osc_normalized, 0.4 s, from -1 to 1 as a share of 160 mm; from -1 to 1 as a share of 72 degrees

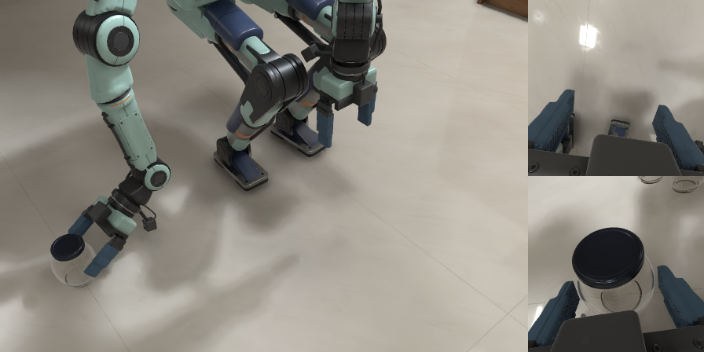R 50 -538 57, 6 -87 -49, -100 -7 -1, 94. L 294 -43 278, 0 0 -100, 0 -100 0, 94. Camera 862 -649 898, -60 44 -67, 61 79 -4

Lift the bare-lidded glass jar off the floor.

[0.004, -0.050, -0.027, -0.008, 0.001, 0.000, -1.00, 0.000, 0.000, 0.000, 0.000, 0.000, 0.000, -1.00]
